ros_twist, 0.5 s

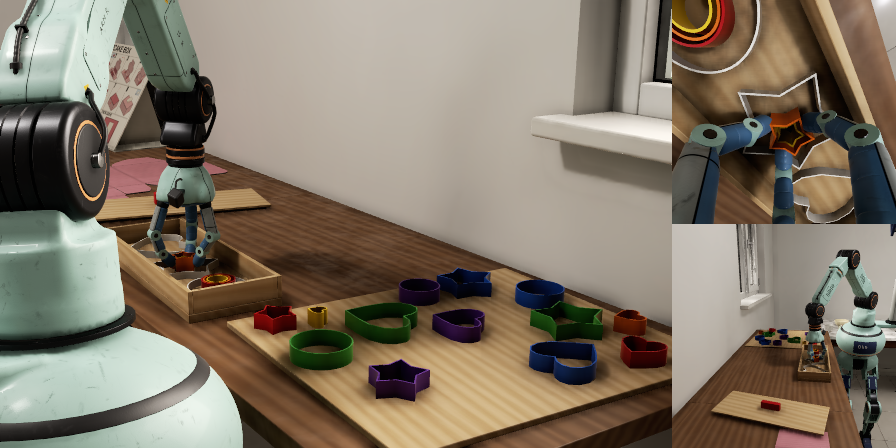R 386 -337 880, -1 3 -100, 90 44 1, 30, tips 0 -21 146, 22 13 147, -19 10 146. Base. Camera -955 249 1325, 81 -53 -26, -54 -84 0

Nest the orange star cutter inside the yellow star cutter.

twist: {linear: {x: 0.000, y: 0.000, z: 0.000}, angular: {x: 0.00, y: 0.00, z: 0.00}}
gripper: {position: 0.044}
thumb: {thumb_x: 0.000, thumb_y: -0.021, thumb_z: 0.000}
index: {index_x: 0.011, index_y: 0.007, index_z: 0.001}
middle: {middle_x: -0.016, middle_y: 0.009, middle_z: 0.000}
cmd_vel: {linear: {x: 0.000, y: 0.000}, angular: {z: 0.000}}
